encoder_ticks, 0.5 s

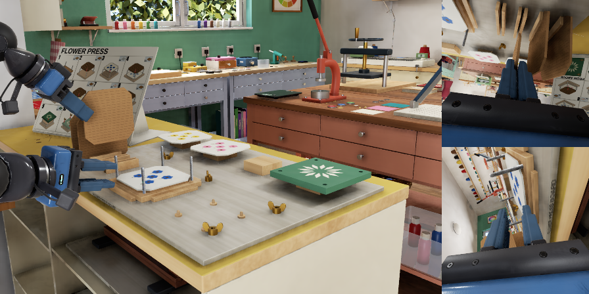R joints -56 -21 96 -85 -43 9, 407 -4 906, 95 19 -23, -24 0 -97, 24. L joints -8 -21 131 -6 -66 9, 450 184 991, 71 0 -71, 0 100 0, 7. Torso joints 762. Base. Camera 78 -758 1163, 60 76 -25, 78 -63 -2
1411,1812,3143,1075,1555,2156,24,1953,1809,3540,1975,1301,2149,7,762,0,0,2048

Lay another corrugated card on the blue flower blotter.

1579,1813,3326,1506,1658,1663,80,2038,1835,3603,2162,1203,2175,0,762,0,0,2048
